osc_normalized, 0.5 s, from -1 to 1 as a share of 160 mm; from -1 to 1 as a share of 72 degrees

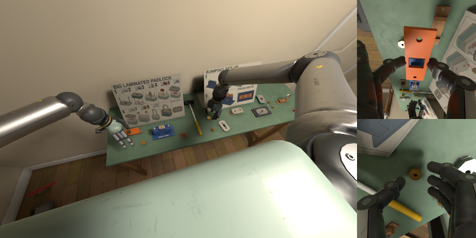R 502 -369 903, 0 0 -100, -69 -73 0, 34, tips 0 -27 145, 23 25 146, 0 25 146, -23 25 146. L 484 177 975, -1 -31 -95, 100 -4 0, 31, tips 0 25 145, 23 -84 143, 0 -23 146, -23 -84 143. Base. Head -16 58. Camera 122 -20 1601, 50 -15 -85, -28 -96 0

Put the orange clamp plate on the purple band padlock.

[-0.013, 0.030, -0.069, 0.000, 0.000, 0.000, 0.45, 0.000, 0.000, 0.000, 0.000, 0.000, 0.000, 0.000, 0.000, 0.000, 0.000, 0.000, 0.000, 0.003, -0.093, 0.041, -0.008, 0.007, 0.000, 0.75, 0.000, 0.000, 0.000, 0.000, 0.000, 0.000, 0.000, 0.000, 0.000, 0.000, 0.000, 0.000, 0.000, 0.000, 0.000, 0.000, 0.000]
